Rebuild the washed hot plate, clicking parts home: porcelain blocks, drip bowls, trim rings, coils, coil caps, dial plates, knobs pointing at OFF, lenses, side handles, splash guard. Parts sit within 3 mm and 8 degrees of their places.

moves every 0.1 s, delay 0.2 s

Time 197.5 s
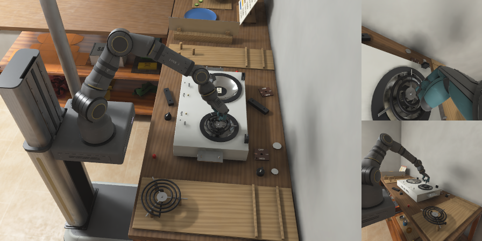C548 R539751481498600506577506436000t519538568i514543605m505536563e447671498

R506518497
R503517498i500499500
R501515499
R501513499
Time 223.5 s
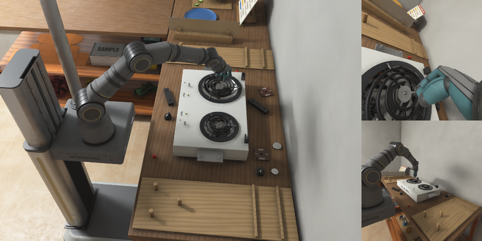C548 R547751539500600500576500565000t532550575i514574608m504544588e463679487

Rt506526485i507521483
Rt499514489i504507493
Rt497505496i502504495m500506494
Rt497502500i500498502m500494506
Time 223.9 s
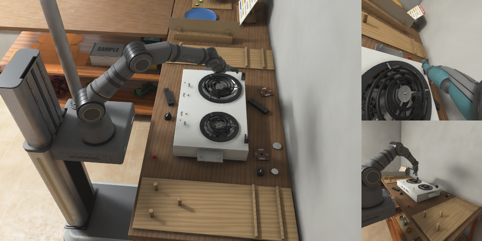C548 R547751539500600500576500565023t549586562i521616587m504627588e463679487

Ri498493506
Rm499493507
Ri498493506m499492506
Ri499493505m500492506
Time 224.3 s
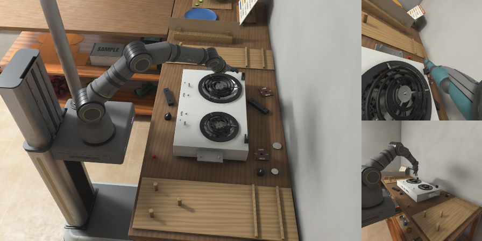C548 R547751539500600500576500565015t547588562i520609593m504621593e463679487

Ri499492505m500492506
Rm500493504
Rm500495503
hold
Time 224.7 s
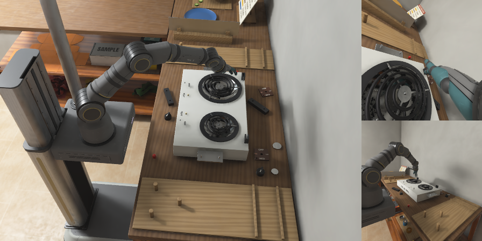C548 R547751539500600500576500565007t547588562i519601598m503613599e463679487

Rm500497501
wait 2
R502490497m500497501
R505481491500502500500m500497501
R514479475501509499500m500497501
R523483456501517498500m500497500
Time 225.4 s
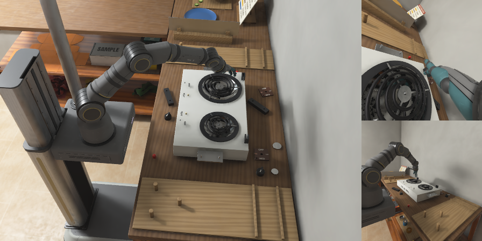C548 R547750539500600500576500565003t547588562i519599599m503606602e462678487

R532490439501523498500
R537494430501526498500m500497500
R538497429501526497500
R535499434501524497500
